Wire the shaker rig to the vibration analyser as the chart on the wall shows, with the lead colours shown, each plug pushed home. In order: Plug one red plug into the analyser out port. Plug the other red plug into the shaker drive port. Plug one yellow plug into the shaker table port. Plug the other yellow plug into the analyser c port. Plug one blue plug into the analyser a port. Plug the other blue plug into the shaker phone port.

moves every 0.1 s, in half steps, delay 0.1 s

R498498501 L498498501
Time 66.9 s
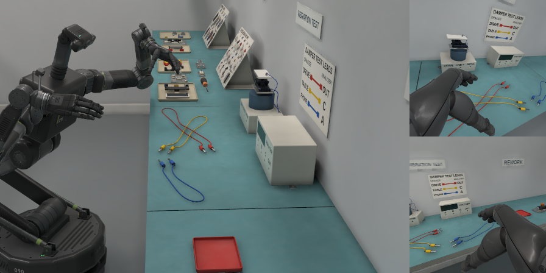C522 R406652669564561547576461448096t515488623i521606624m504606625r487607622l472604602e315700655 L461649805503566425400505500096t515512623i521394624m504394625r487393622l472396602e427682889

R497494502 L497494502
R497484502e500490500 L497484502e497490500
R494472502499500498500e497478502 L495472504499500498500e492478499
R492462503e494466505 L492462503e486466501
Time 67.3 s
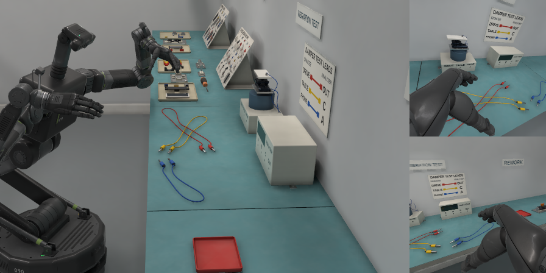C522 R406651669564561547576461448096t515488623i521606624m504606625r487607622l472604602e315699655 L460647805503566425400505500096t515512623i521394624m504394625r487393622l472396602e427681889

R494456502e489458505 L492456503e483460500
R497448502e488446504 L497448502e482450499
R497440502499500498500e485436503 L498442501e483444497
R498440501e485436503 L498442501e485446496
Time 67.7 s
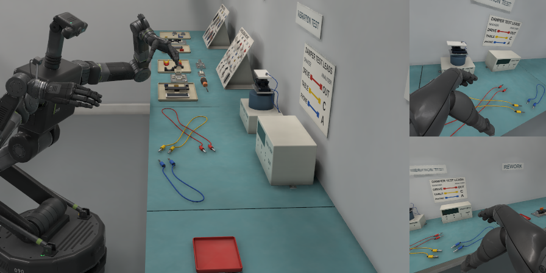C522 R405641669565561547575460448096t515488623i521606624m504606625r487607622l472604602e313690655 L459638805504566425400506500096t515512623i521394624m504394625r487393622l472396602e424673889

R498444501e485438503 L498444501499500498500e485448496
R500450503e485442503 L498450501e483450500
R500454503e488446504 L500454503e484454499
R500452503e488446504 L500454503e486452498
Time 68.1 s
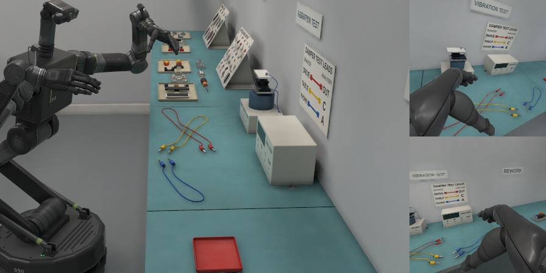C522 R405631669565561546575459448096t515488623i521606624m504606625r487607622l472604602e310677656 L459627805504565424400506500096t515512623i521394624m504394625r487393622l472396602e421662888

R498452501e488448504 L498454501e484452499
R498454501e488448504 L498454501e486452498
R498456501e488450504 L498456501e486454498
R501454502e487446502 L501454502e488452497
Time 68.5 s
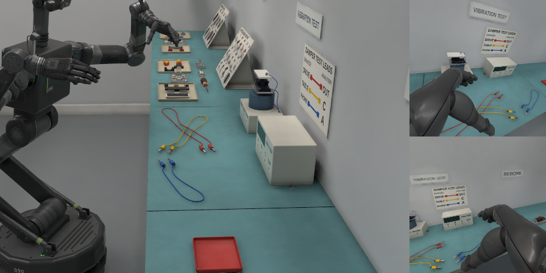C522 R405621669565561546575459448096t515488623i521606624m504606625r487607622l472604602e308667657 L459618805504565424400506500096t515512623i521394624m504394625r487393622l472396602e418652888

R500456500e488448504 L501458502e489454498
R500454500e490446503 L500456503e490454497
R501456502e490450503 L500458503e490456497
R500456503e491448501 L501456502501500502500e492454496
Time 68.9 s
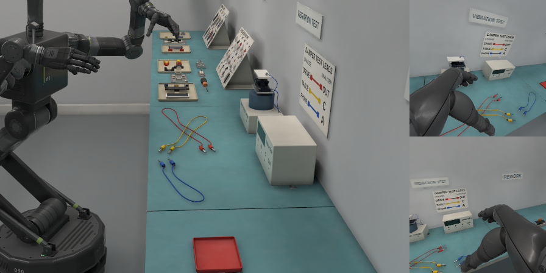C522 R405613669565560546575459448096t515488623i521606624m504606625r487607622l472604602e306656657 L459609805504565424400506500096t515512623i521394624m504394625r487393622l472396602e416643888

R500458503501500502500e491450501 L501458502e492456496
R500458500e491450501 L500458500e492458496
R500454500e491446501 L501456502e492456496
R501454502e491446501 L501454502e492456496
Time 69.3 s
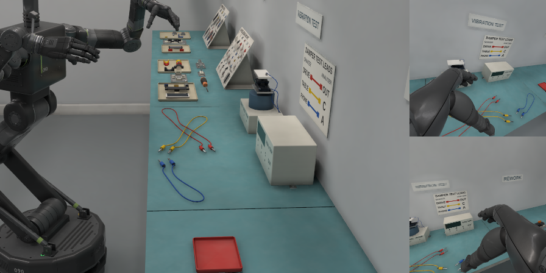C522 R405604669564561547575460448096t515488623i521606624m504606625r487607622l472604602e304646657 L460601805503566425400506500096t515512623i521394624m504394625r487393622l472396602e414635887

R501452502e491444501 L501452502e493454498
R501456502e494450502 L501458502e493456498
R501454502e493448500 L501458502e495458496
R503456500e494450502 L501458502e496460495
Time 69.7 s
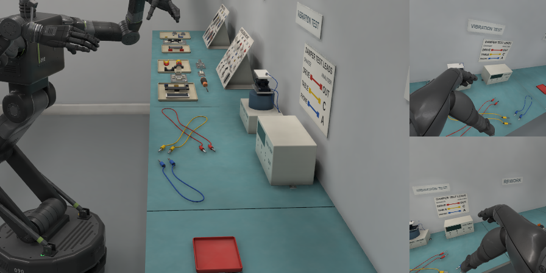C522 R406595669564561547575460448096t515488623i521606624m504606625r487607622l472604602e302635658 L460592805503566425400505500096t515512623i521394624m504394625r487393622l472396602e413626886

R501462502e495456504 L501462502e495462496
R501472502e496468505 L501474502e494470499
R501482502e497480502 L501484502
Re496490501
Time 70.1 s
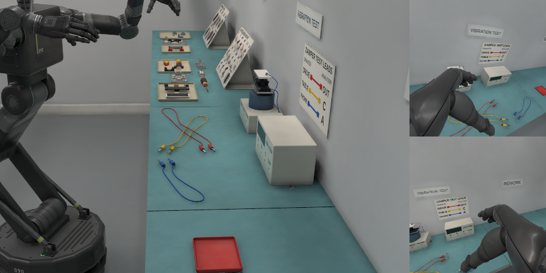C522 R406589669564561547575460448096t515488623i521606624m504606625r487607622l472604602e301626658 L460586805503566425400505500096t515512623i521394624m504394625r487393622l472396602e412618885

hold
hold
L498496501
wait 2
B501499500
B502496501
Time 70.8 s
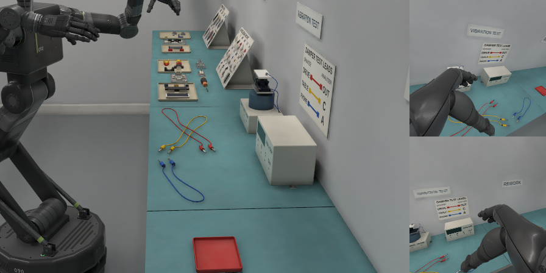C522 R406589669564561547575460448096t515488623i521606624m504606625r487607622l472604602e301625658 L460586805503566425400506500096t515512623i521394624m504394625r487393622l472396602e411618886

B504491502
L500498497501500502500 B506486504
R499502496501500502500 B509481505
B511477505
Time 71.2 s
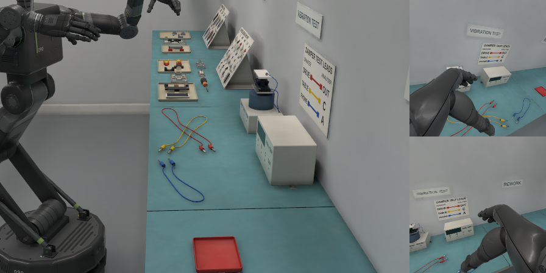C522 R407588666564561547576460448096t515488623i521606624m504606625r487607622l472604602e302625654 L461586803504566425400505500096t515512623i521394624m504394625r487393622l472396602e412617882

B513473506
L500498497 B515469507
B517465509
R500498497 B518462510
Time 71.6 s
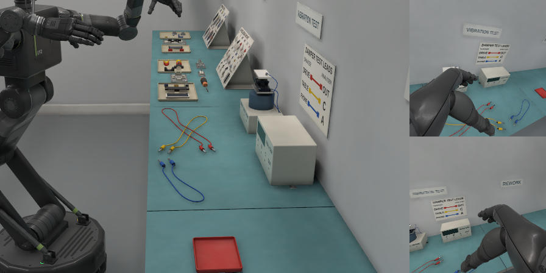C522 R412589655563561548577461450096t515488623i521606624m504606625r487607622l472604602e307624641 L463585792505566425400505498096t515512623i521394624m504394625r487393622l472396602e412617871

B520458510
B522454511
B524451512
B525448512
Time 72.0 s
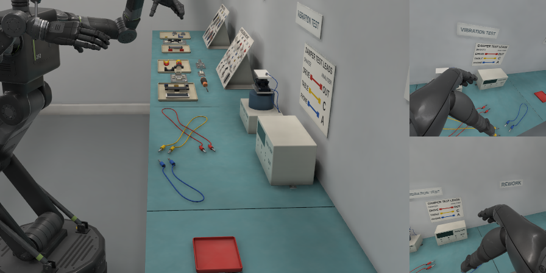C522 R419588638561561550578461452096t515488623i521606624m504606625r487607622l472604602e315624621 L466585777507566425400505495096t515512623i521394624m504394625r487393622l472396602e413617854

B527445513
B528443514
B528442514
B530438515
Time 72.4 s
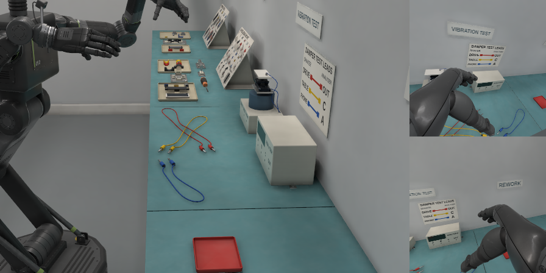C522 R430589615559561553580461455096t515488623i521606624m504606625r487607622l472604602e326624595 L471585756510566426401505491096t515512623i521394624m504394625r487393622l472396602e415617831

B531437515
B531436516
B531435516
B532433516
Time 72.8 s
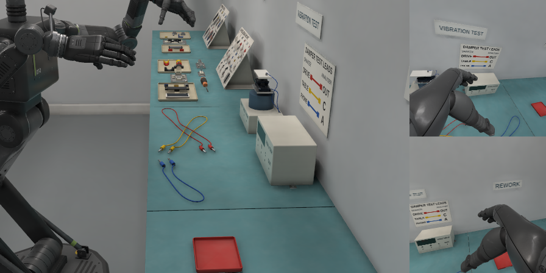C522 R444589590557561555582461459096t515488623i521606624m504606625r487607622l472604602e341624565 L478585733514566426401505486096t515512623i521394624m504394625r487393622l472396602e419617805

B533433516
B533435516
B533434516
B532435516
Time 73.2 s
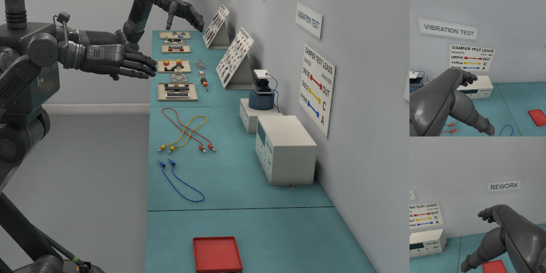C522 R460588564554561558584461463096t515488623i521606624m504606625r487607622l472604602e358624534 L487585708517566427402505481096t515512623i521394624m504394625r487393622l472396602e424617778

B531435516
B530437515
B530437515
B530440514
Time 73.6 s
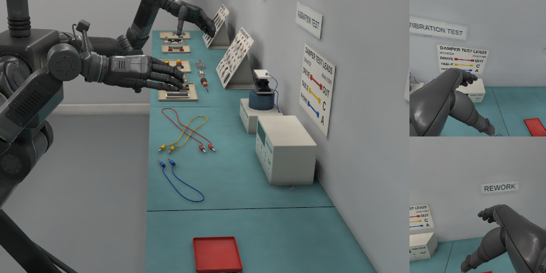C522 R476589540551561561586461467096t515488623i521606624m504606625r487607622l472604602e376624504 L497585685521566428403505476096t515512623i521394624m504394625r487393622l472396602e430617751

B528442514
B527444514
B526446514
B525449512
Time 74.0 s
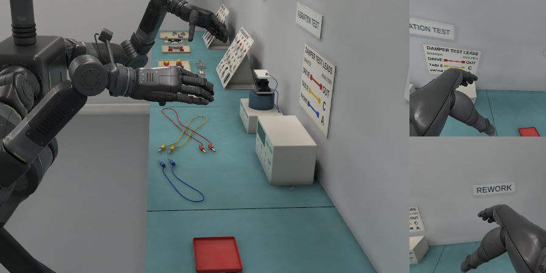C522 R493589518548561563587461471096t515488623i521606624m504606625r487607622l472604602e394624479 L507585664524566429404505472096t515512623i521394624m504394625r487393622l472396602e437617728

B523452511
B522455511
B520458510
B518462509
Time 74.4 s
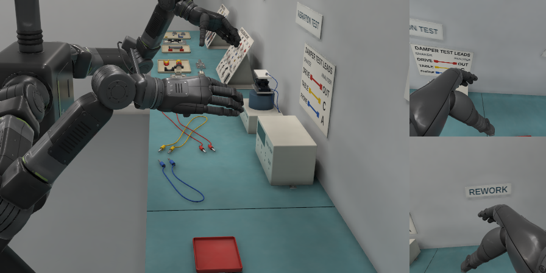C522 R506589501546561565588461474096t515488623i521606624m504606625r487607622l472604602e409624458 L515585647526566430405505469096t515512623i521394624m504394625r487393622l472396602e443617709

B516466508
B515470507
B513474506
B510479505
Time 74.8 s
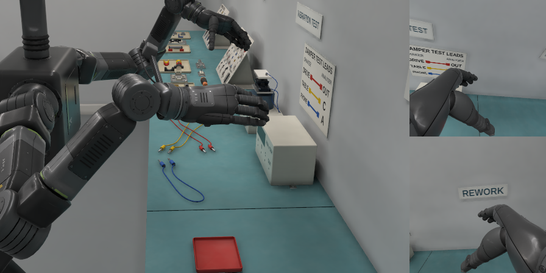C522 R517589489544561566589461476096t515488623i521606624m504606625r487607622l472604602e421624443 L522585635528566431406505466096t515512623i521394624m504394625r487393622l472396602e448617695

B508484504
B506487503
B504492502
B501496501
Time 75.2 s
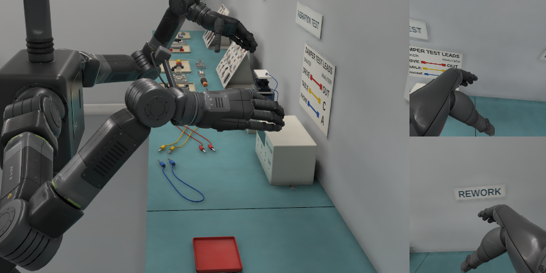C522 R522589483543561566589461478096t515488623i521606624m504606625r487607622l472604602e427624436 L525585629529566431406505465096t515512623i521394624m504394625r487393622l472396602e451617688

hold
hold
hold
hold
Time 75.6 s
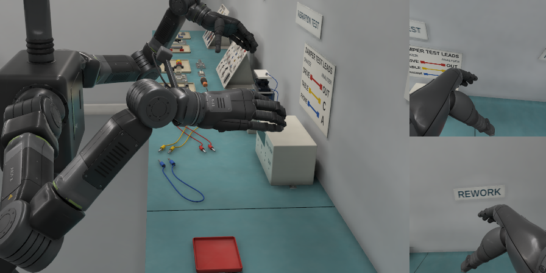C522 R522588483543561566589461478096t515488623i521606624m504606625r487607622l472604602e427624435 L525585629529566431406505465096t515512623i521394624m504394625r487393622l472396602e451617687

hold
hold
Li498500500m500513500r500505501
Li496500500m500539491r500528499l501515506
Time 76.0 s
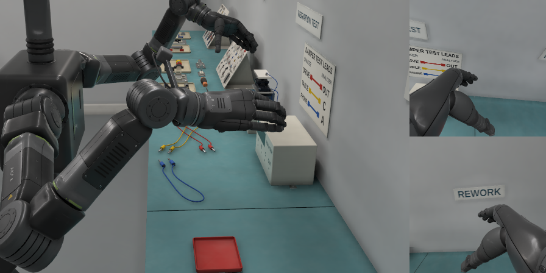C522 R523589482543561566589461478096t515488623i521606624m504606625r487607622l472604602e427624435 L525585629529566431406505465096t515512623i521394624m504394625r487393622l472396602e451617687

Li495500500m501556468r501560478l505546502
Lm502546454r502559452l507563477
Li498500500m502523460r504534448l506547454
Lm501506479l504519458
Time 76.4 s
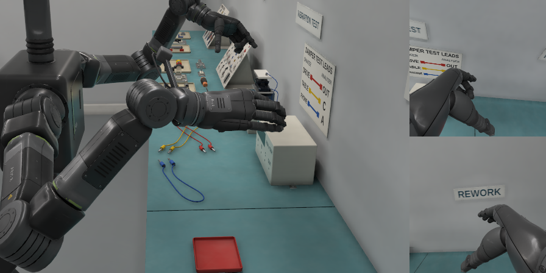C522 R523589483543561566589461478096t515488623i521606624m504606625r487607622l472604602e427624435 L525585629529566431406505465074t515512623i516396624m505450596r488452600l475443603e451617687

Lr500500488l500500480
Lr500499497l500498494
L500500503r500500499l500499497
L500514507501504502500
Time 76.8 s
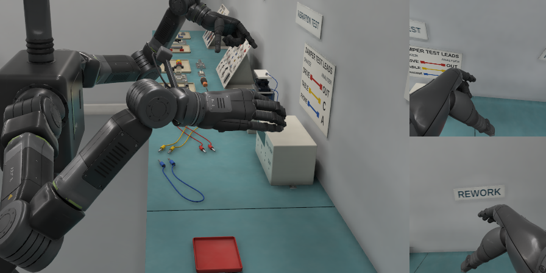C522 R523589483543561566589461478096t515488623i521606624m504606625r487607622l472604602e427624435 L525585629529566431406505465072t515512623i516395624m506456575r490460567l478461562e451617687

L503540515506508505500e479506515
L505574524511516509500e462512526
L503608538514522512500e445518533
L497636554513526515500e430520539
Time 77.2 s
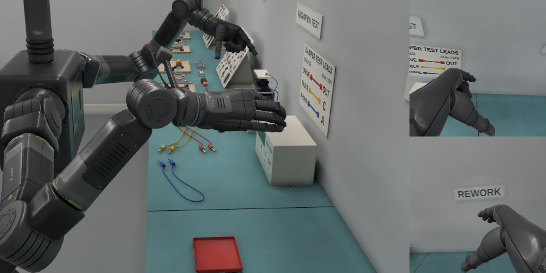C522 R523589482543561566589461478096t515488623i521606624m504606625r487607622l472604602e427624435 L526593631523570432405503470072t515512623i516395624m506456575r490460566l478461560e448618690

L489656570512526516500e417512543
L477668584511524515500e406506544
L464670596508520511500e399494542
L452664607506514508500e400484536
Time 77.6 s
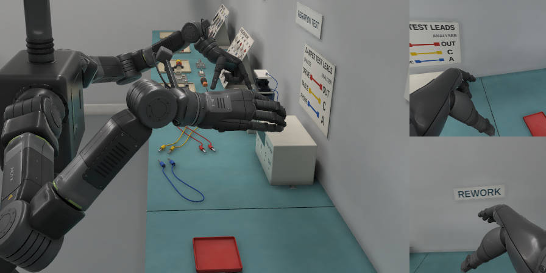C522 R523589483543561566589461478096t515488623i521606624m504606625r487607622l472604602e427624435 L524623644504577436401495488072t515512623i515394624m506456575r490460566l478461560e432621698

L443650616508506507500e405472530
L441630615511500505500e418464523
L441608610514496502500e430462516
L446584596513496501500e444462511
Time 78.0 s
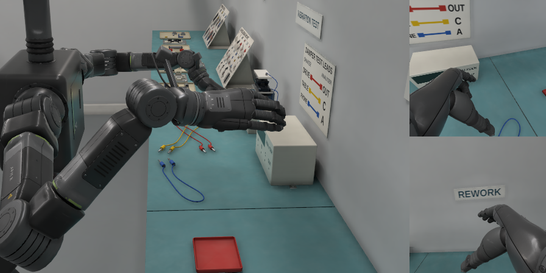C522 R522588483543561566589461478096t515488623i521606624m504606625r487607622l472604602e427624435 L513654666496580440401490493072t515512623i515394624m506456575r490460566l478461560e413617704

L455558575513496501500e460470507
L473534547
L487514519
hold
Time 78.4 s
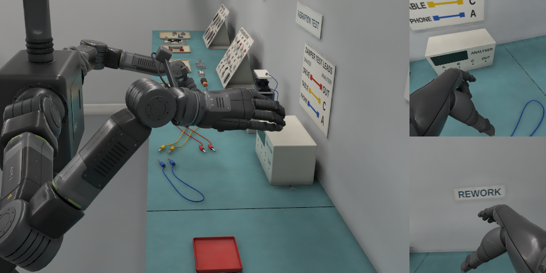C522 R522588483543561566589461478096t515488623i521606624m504606625r487607622l472604602e427624435 L504668682498584446401491489072t515512623i515394624m506456575r490460566l478461560e404611705

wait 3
L502498499
hold
L502498499
hold
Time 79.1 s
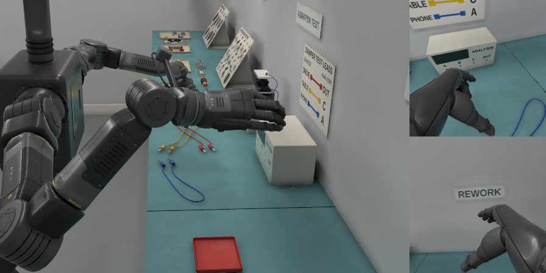C522 R522588483543561566589461478096t515488623i521606624m504606625r487607622l472604602e427624435 L503668682497584446401490490072t515512623i515394624m506456575r490460566l478461560e404611705

hold
L498506511502498499500t500495501i500504501
L496514525504494499500t500490501i500510501
L494522536504492499500t500488501i500511501
L494526539504492499500t500489499i500513496
L495528541503494498500t500489494i500513488
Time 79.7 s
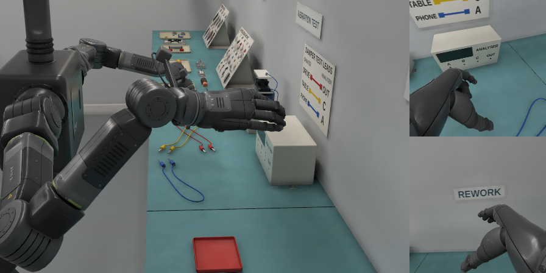C522 R522588483543561566589461478096t515488623i521606624m504606625r487607622l472604602e427624435 L503670686500585448401491486058t515503624i516404625m506456575r490460566l478461560e403610705

L495526541505494496500t500488487i500514483
L493526542506492498500t501489484i501511487
L493526542506492498500t501491488i501510494
L493526542504492499500t501489494i501510499
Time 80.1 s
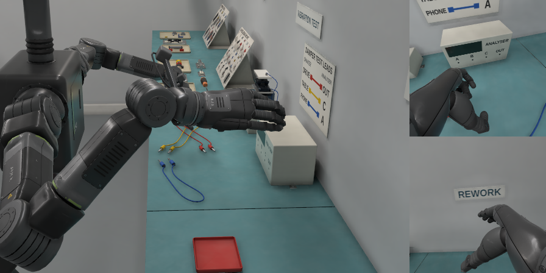C522 R522588483543561566589461478096t515488623i521606624m504606625r487607622l472604602e427624435 L502676695503587451402493481033t516487613i516422609m506456575r490460566l478461560e403610705

L495526541503492498500t501490498i501505500
L495526541506492498500t500495499i500504500
L495526541506492498500i500502500
L494526539506492498500
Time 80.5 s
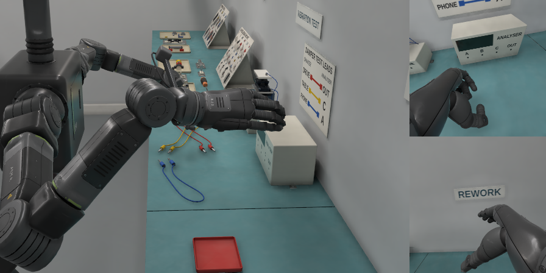C522 R522588483543561566589461478096t515488623i521606624m504606625r487607622l472604602e427624435 L501682703507588454403495476018t517476607i517431608m506456575r490460566l478461560e403611705

L494526539503494498500t500498500
L493526542504494499500t500499500i500502499m500500499r500500499
L495526541504492499500t501496499i501505498m500500498r500500498l501500498
L495526541506492498500t500499500i500501500m500500499r500500499l501500500
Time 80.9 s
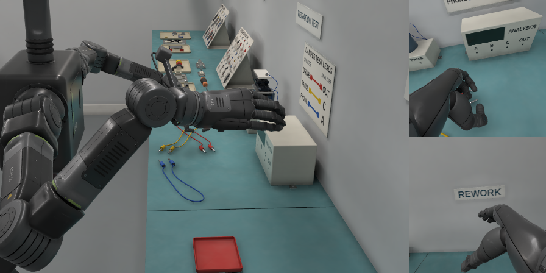C522 R522588483543561566589461478096t515488623i521606624m504606625r487607622l472604602e427624435 L499687712510590457404497471016t517475606i517432608m506457574r490460566l478461560e403614705

L494526539505492496500i500498500m500500501r500500501
L494522536505494496500t500500501r500500501
L495520531504494499500
L499512518
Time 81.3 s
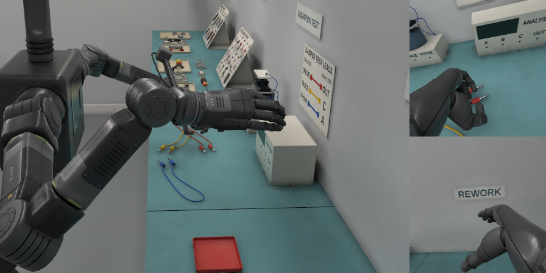C522 R522588483543561566589461478096t515488623i521606624m504606625r487607622l472604602e427624435 L498692720514591460406500466015t517474606i517433607m506457574r490460566l479461560e404617705

hold
hold
hold
L506508501
L512522506500498500500
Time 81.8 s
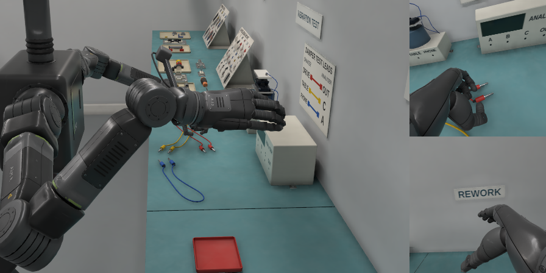C522 R522588483543561566589461478096t515488623i521606624m504606625r487607622l472604602e427624435 L498694722514591461406500465014t517474607i517432607m506457574r490460566l479461560e405618704

L520542507
L524552509500496500500
L521550505
L510538500
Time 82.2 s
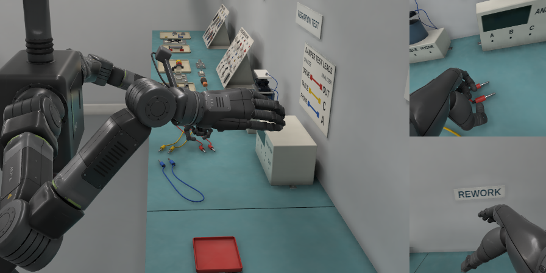C522 R522588483543561566589461478096t515488623i521606624m504606625r487607622l472604602e427624435 L501701724515591461407500464014t517474607i517432607m506457574r490460566l479461560e409626702

L499526496e505510494
L491520491
L490516493
L488514494
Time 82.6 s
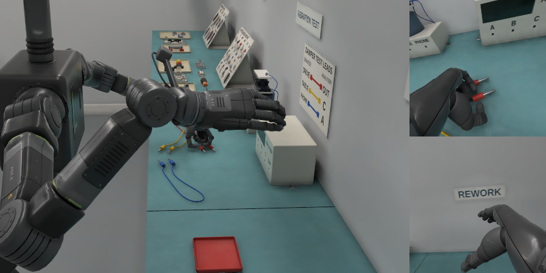C522 R522588483543561566589461478096t515488623i521606624m504606625r487607622l472604602e427624435 L502708723515591462407500463014t517474607i517432607m506457574r490460566l479461560e412630701

L495508496
hold
hold
L500498500t500497500i500502501
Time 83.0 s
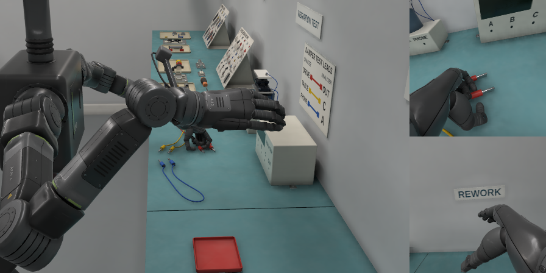C522 R522588483543561566589461478096t515488623i521606624m504606625r487607622l472604602e427624435 L501710723515591462407500463014t517474607i517432607m506457574r490460566l479461560e411630700

Lt500495500i500504501
Li500505500
Li500505500
Li501506500
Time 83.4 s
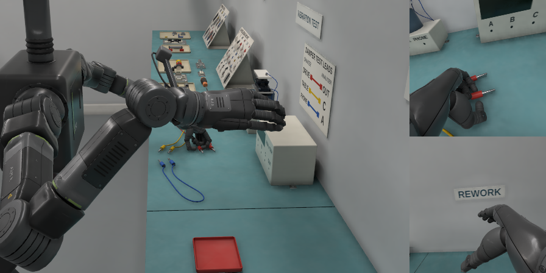C522 R522588483543561566589461478096t515488623i521606624m504606625r487607622l472604602e427624435 L501710723515591462407500463009t517470607i517435608m506457574r490460566l479461560e411630700

Lt501499500i501505500
Lt501498500i501506500
Lt500497500i500506500
Lt500499499i500501499
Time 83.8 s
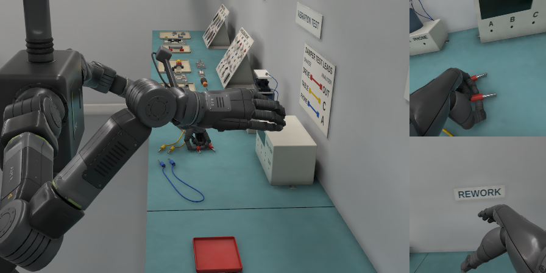C522 R522588483543561566589461478096t515488623i521606624m504606625r487607622l472604602e427624435 L501710723515591462407500463004t518468607i518441608m506457574r490460566l479461560e411630700

Lt500493496i501508495m500500498r500500499l500500499
Lt501486492i503514491m500500497r500500497l500500497
Lt502481489i504518488m500500497
Li504517489m500500497r500500497
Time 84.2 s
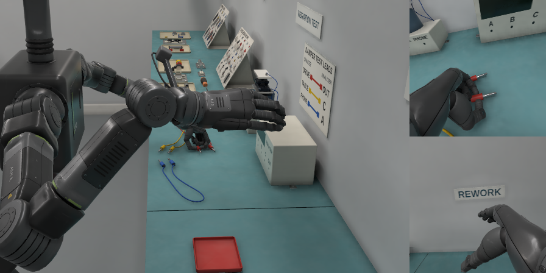C522 R522588483543561566589461478096t515488623i521606624m504606625r487607622l472604602e427624435 L501710723515591462407500463002t518466606i519443607m506457573r490460565l479461559e411630700

L500488500m500500497r500500497l501499498
L500476500m500500497l501499498
L500458500m500500497r500500497l501499498
L500444497m500500497r500500497l500500498
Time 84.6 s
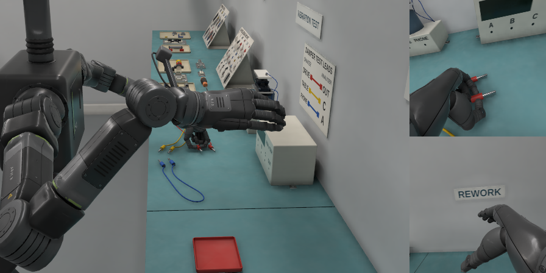C522 R522588483543561566589461478096t515488623i521606624m504606625r487607622l472604602e427624435 L501708723515591462407500463001t518466606i519443608m506457569r490460561l479460556e410629701

L502438499
L502440499m500500497r500499497l500500498
L500450500
L500464500
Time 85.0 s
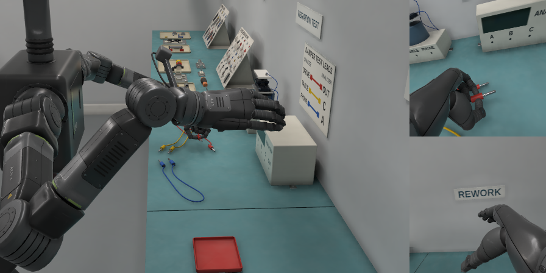C522 R522588483543561566589461478096t515488623i521606624m504606625r487607622l472604602e427624435 L501697723515591462407500463001t518466606i519443608m506457566r490460558l479460553e407621704

L502482499m500499498r500499499l500499498
hold
hold
L500498500m500499500r499498499
